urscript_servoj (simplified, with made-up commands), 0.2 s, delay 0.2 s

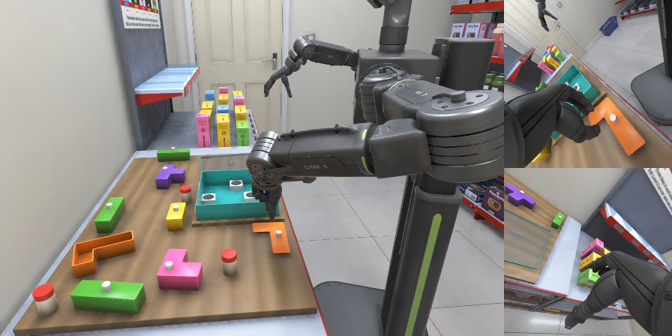R joints 118 92 -103 133 -105 74 -137, 417 -336 242, 0 0 -100, 100 0 0, 81, tips 13 -10 103, 18 89 104, 3 90 105, -11 90 102, -24 88 86. L joints 76 107 -94 131 116 -52 -66, 292 324 104, 2 0 -100, -27 96 -1, 24, tips 13 -21 104, 19 -58 106, 5 -58 106, -8 -34 55, -18 -33 50. Torso joints 692. Base. Camera 151 944 490, 26 -88 -40, -96 -28 -2
right: servoj([2.0635, 1.6013, -1.7979, 2.3183, -1.8327, 1.2933, -2.3887])
right: rq_move(0)
right: set_thumb([0.013, -0.010, 0.103])
right: set_index([0.018, 0.089, 0.104])
right: set_middle([0.003, 0.090, 0.105])
right: set_ring([-0.011, 0.090, 0.102])
right: set_little([-0.024, 0.088, 0.086])
left: servoj([1.3221, 1.8711, -1.6432, 2.2860, 2.0292, -0.9109, -1.1531])
left: rq_move(179)
left: set_thumb([0.013, -0.021, 0.104])
left: set_index([0.019, -0.058, 0.106])
left: set_middle([0.005, -0.058, 0.106])
left: set_ring([-0.008, -0.034, 0.055])
left: set_little([-0.018, -0.033, 0.050])
set_torso([0.692])
set_base([0.000, 0.000, 0.0000])

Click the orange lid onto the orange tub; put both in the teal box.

left: servoj([1.2568, 1.7769, -1.7219, 2.2599, 1.9971, -0.8906, -1.3085])
left: rq_move(177)
left: set_middle([0.005, -0.058, 0.105])
left: set_little([-0.018, -0.033, 0.049])
set_base([0.000, 0.000, 0.0001])
